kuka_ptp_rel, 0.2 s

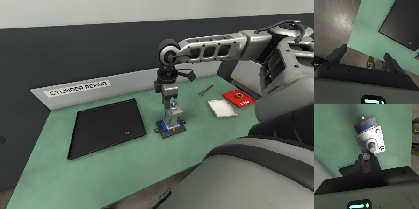R joints 107 64 -107 124 -85 85 -11, 360 -250 157, 0 0 -100, -94 35 0, 20. L joints -31 133 36 111 123 -75 42, 395 257 253, 0 0 -100, 0 -100 0, 110. Torso joints 449. Base. Head -33 45. Camera 108 -44 474, 59 -39 -71, -54 -84 0

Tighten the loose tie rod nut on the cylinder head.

R: PTP_REL {A1 0.06, A2 0.33, A3 -0.53, A4 0.50, A5 -0.40, A6 -0.59, A7 -17.13}
L: PTP_REL {A1 -0.24, A2 -0.02, A3 -0.13, A4 0.16, A5 -0.24, A6 0.35, A7 0.11}
SET_torso({t1 2.4})
